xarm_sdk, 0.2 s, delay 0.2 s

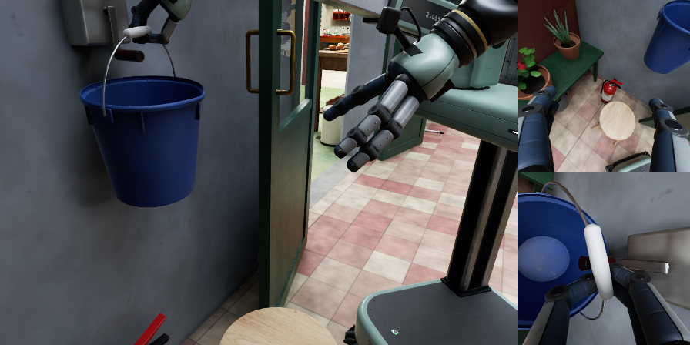R 876 -199 1138, 66 -31 -68, 53 -46 72, 0, tips 0 -5 141, 12 -3 143, -12 -4 143. L 624 261 1043, 69 -25 -68, -29 -96 6, 126, tips 0 75 145, 12 -74 147, -12 -74 147. Camera 840 664 1174, -23 -89 -39, -97 25 0
right.set_servo_cartesian([876.4, -198.8, 1138.2, 133.7, -7.7, 57.2])
right.set_gripper_position(0)
right.move_thumb(0.0, -4.7, 141.3)
right.move_index(11.5, -3.2, 143.1)
right.move_middle(-11.5, -3.8, 143.0)
left.set_servo_cartesian([623.9, 260.8, 1042.9, 174.5, -47.3, -12.8])
left.set_gripper_position(850)
left.move_thumb(0.0, 75.2, 145.4)
left.move_index(11.5, -74.1, 146.5)
left.move_middle(-11.5, -74.1, 146.5)

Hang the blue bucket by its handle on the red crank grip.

right.set_servo_cartesian([893.1, -218.8, 1124.8, 132.9, -8.1, 57.7])
right.move_thumb(0.0, 17.1, 127.3)
right.move_index(11.5, -19.7, 132.4)
right.move_middle(-11.5, -19.8, 132.5)
left.set_servo_cartesian([623.6, 260.9, 1043.0, 174.5, -47.3, -12.8])
